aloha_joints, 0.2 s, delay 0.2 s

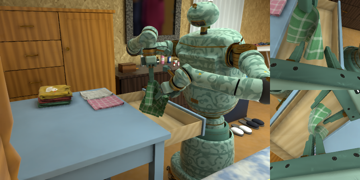R joints 107 10 -74 90 145 -132 -19, 486 7 958, -7 3 -100, 50 87 -1, 6. L joints 83 51 -73 120 119 -62 -17, 456 60 881, -4 -75 -66, -100 4 0, 55. Torso joints 192. Base. Camera 1045 801 1204, -48 -82 -30, -86 51 -1
[1.446, 0.893, -1.272, 2.090, 2.085, -1.088, -0.298, 0.50, 1.864, 0.175, -1.292, 1.579, 2.523, -2.311, -0.338, 0.05, 0.192, 0.000, 0.000, 0.000]

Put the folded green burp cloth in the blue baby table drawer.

[1.443, 0.881, -1.279, 2.091, 2.062, -1.082, -0.286, 0.36, 1.864, 0.175, -1.293, 1.579, 2.523, -2.311, -0.338, 0.07, 0.192, 0.000, 0.000, 0.000]
